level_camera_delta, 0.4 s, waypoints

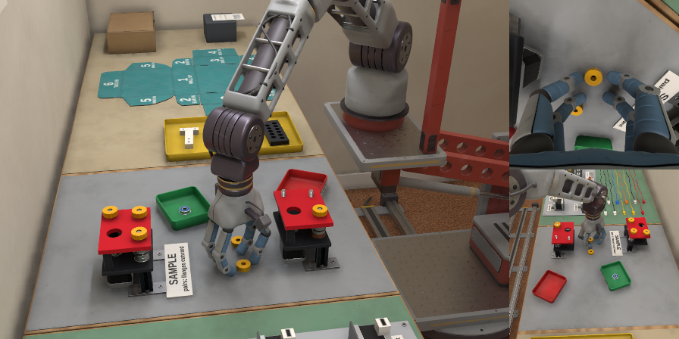R -32 687 882, 1 100 1, -79 1 -61, 33, tips 18 -23 146, 18 26 146, -18 21 146, -18 -21 146. Camera 1502, 0 50 87, 100 0 0

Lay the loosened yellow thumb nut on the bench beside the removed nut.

R500495500500500500499t500500500i500499501m500502501r500498500
